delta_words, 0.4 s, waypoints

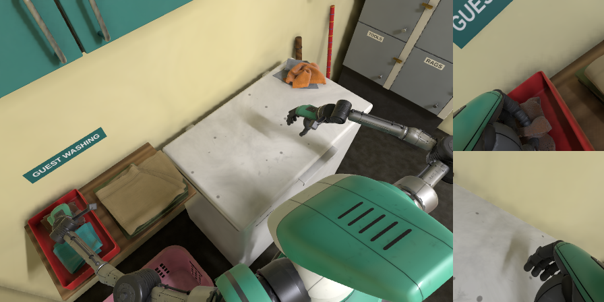R 239 907 722, -19 98 2, -59 -13 80, 50, tips 15 14 125, 21 79 125, 4 79 125, -13 80 122, -28 82 109. L -625 1033 410, -13 98 13, 70 18 -69, 0, tips 16 -36 120, 17 -59 122, 6 -43 71, -10 -40 63, -21 -39 57. Base. Camera 1906, -3 83 56, 100 4 0

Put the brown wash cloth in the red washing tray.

R right 0 close 1t500500500i500500500m500500500r500500500l500499500 L right 5 down 2 near 4 tipaway 1 tipleft 1t500486497i501517495m500500496r500500497l500500497 B500500500
